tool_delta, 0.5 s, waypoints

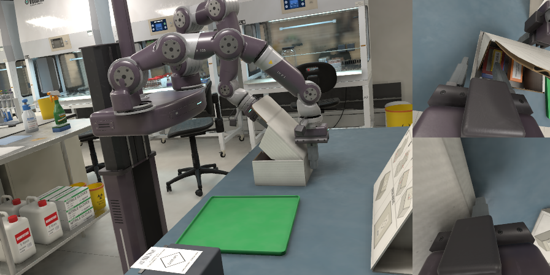R 275 419 1207, 0 100 1, 93 1 -38, 0. L 202 335 1395, 66 70 -28, -35 -5 -94, 58. Base. Camera 461, -3 23 97, 99 14 0

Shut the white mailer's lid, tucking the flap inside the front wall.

R500500500500500500500 L503477469491491502500
